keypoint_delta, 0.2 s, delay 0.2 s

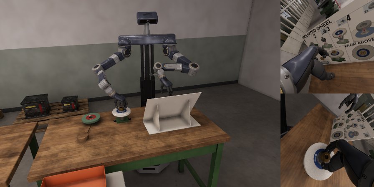R -178 660 1325, 0 100 -1, 100 0 9, 41, tips 15 19 125, 24 75 125, 6 75 125, -10 40 65, -22 39 59. L 193 581 1387, 0 100 0, -62 0 79, 66, tips 15 -6 124, 24 -87 125, 6 -87 125, -9 -40 66, -21 -39 59. Base. Camera 782, -1 38 93, 100 3 0

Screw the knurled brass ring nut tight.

R500500499539500474466500525t500506500i500496500m500494500r500500501l500500500 L501500500496500503502501496t500500500i500500500m500500500r500500500l500500499 B500500500
